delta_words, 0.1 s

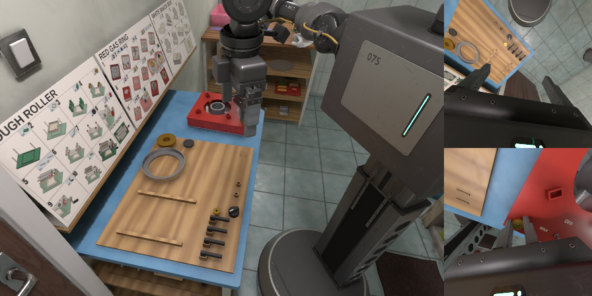R 99 700 921, 1 100 1, -45 0 89, 22. L 31 292 413, 0 100 0, 33 0 -94, 110. Base. Camera 779, 0 69 73, 100 0 0

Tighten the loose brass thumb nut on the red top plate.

R right 1 up 1 near 1 cw 26 close 22 L right 1 near 1 B500500500
